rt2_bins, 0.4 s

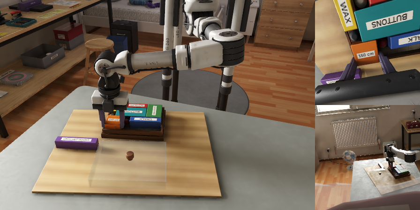R 683 -227 58, 1 -1 -100, -19 98 -1, 54. Base. Camera 1329 92 613, -80 -20 -56, -24 97 1

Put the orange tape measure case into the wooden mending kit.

0 128 128 126 128 128 128 95 128 128 128
